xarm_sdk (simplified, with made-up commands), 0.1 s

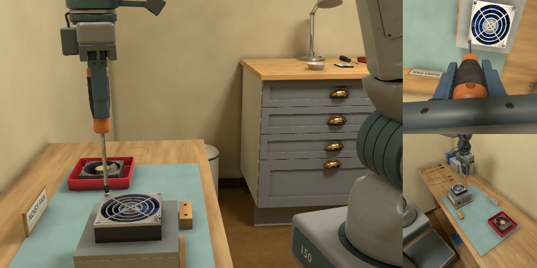R 489 -146 270, 0 0 -100, -1 100 0, 32. Camera 504 438 408, -27 -91 -30, -96 28 0
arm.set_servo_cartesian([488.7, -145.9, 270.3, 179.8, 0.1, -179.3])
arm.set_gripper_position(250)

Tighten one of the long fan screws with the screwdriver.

arm.set_servo_cartesian([489.2, -145.0, 267.3, 179.7, -0.4, -208.8])
arm.set_gripper_position(173)
